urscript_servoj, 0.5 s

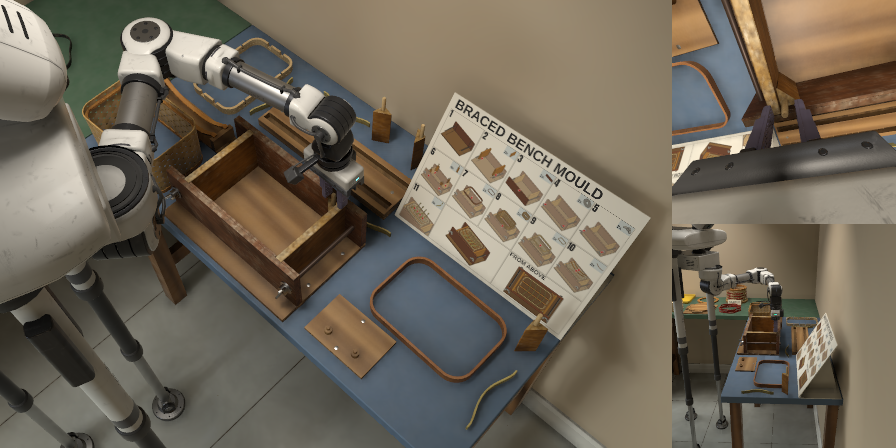R joints -70 92 91 128 -90 -88 102, 622 43 139, 2 0 -100, -36 93 -1, 30. Torso joints 682. Base. Camera 286 -673 1264, 23 49 -84, 90 -43 -1
servoj([-1.2280, 1.6040, 1.5858, 2.2285, -1.5753, -1.5297, 1.7764])
rq_move(186)
set_torso([0.682])
set_base([0.000, 0.000, 0.0000])

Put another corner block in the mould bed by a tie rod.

servoj([-1.2306, 1.6295, 1.5239, 2.1988, -1.6330, -1.5652, 1.7283])
set_base([0.000, 0.000, 0.0001])
